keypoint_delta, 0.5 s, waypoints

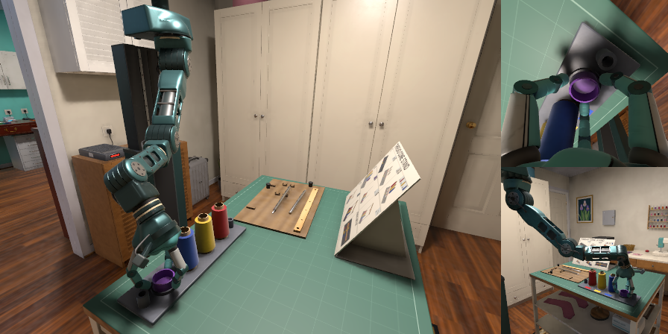R -199 414 430, 0 100 0, -89 0 45, 56, tips 0 -36 152, 31 18 152, -31 18 152. Base. Camera 452, 0 32 95, 100 0 0

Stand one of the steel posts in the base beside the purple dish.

R507415496496501503503501498t500502500i498499500m502499500 B500500500
